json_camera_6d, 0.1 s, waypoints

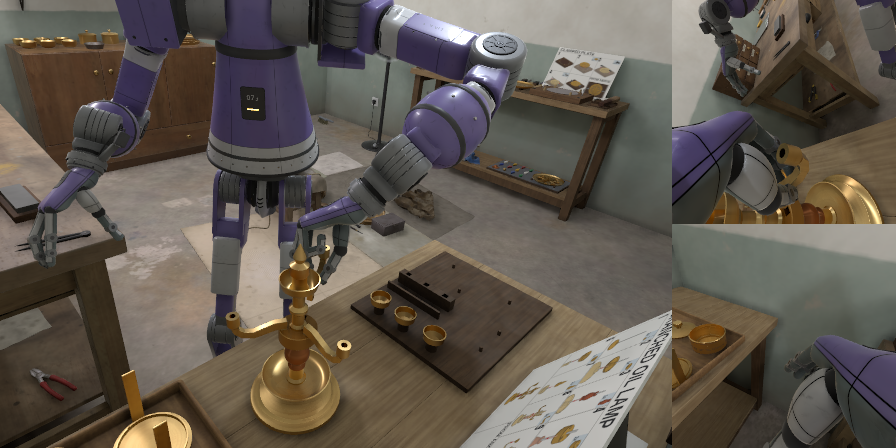R -441 40 771, 27 94 22, -63 34 -70, 96, tips 15 -12 123, 21 106 124, 4 106 125, -13 107 122. L -33 82 712, -17 98 9, 96 19 -21, 5, tips 15 -35 124, 24 -56 125, 7 -55 125, -10 -43 56. Base. Camera 1365, 7 -87 -49
{"right": {"position": [-0.441, 0.040, 0.771], "rotation": [0.728, -0.050, -0.684, -0.631, 0.340, -0.697], "gripper": 0.096, "thumb": [0.015, -0.012, 0.123], "index": [0.021, 0.106, 0.124], "middle": [0.004, 0.106, 0.125], "ring": [-0.013, 0.107, 0.122]}, "left": {"position": [-0.033, 0.082, 0.712], "rotation": [0.228, -0.053, 0.972, 0.958, 0.189, -0.214], "gripper": 0.005, "thumb": [0.015, -0.035, 0.124], "index": [0.024, -0.056, 0.125], "middle": [0.007, -0.055, 0.125], "ring": [-0.010, -0.043, 0.056]}, "base": [0.000, 0.000, 0.000]}

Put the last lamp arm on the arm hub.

{"right": {"position": [-0.441, 0.040, 0.770], "rotation": [0.726, -0.052, -0.686, -0.632, 0.343, -0.695], "gripper": 0.096, "thumb": [0.015, -0.012, 0.123], "index": [0.021, 0.106, 0.124], "middle": [0.004, 0.106, 0.125], "ring": [-0.013, 0.107, 0.122]}, "left": {"position": [-0.039, 0.096, 0.699], "rotation": [0.267, -0.070, 0.961, 0.948, 0.200, -0.249], "gripper": 0.000, "thumb": [0.015, -0.051, 0.118], "index": [0.022, -0.048, 0.122], "middle": [0.005, -0.046, 0.120], "ring": [-0.010, -0.043, 0.055]}, "base": [0.000, 0.000, 0.000]}
